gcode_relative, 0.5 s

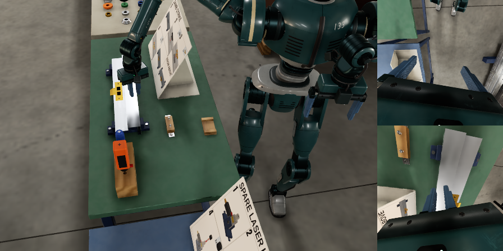R 119 -636 131, 0 -3 -100, 60 -80 2, 18. L 442 -9 394, 0 0 -100, 0 100 0, 110. Base. Camera 1143 -354 1070, -68 -4 -74, -8 100 2

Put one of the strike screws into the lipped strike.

T1 G91 G1 X29.6 Y113.7 Z-45.6 A0.1 B-0.2 C19.2 S18.5
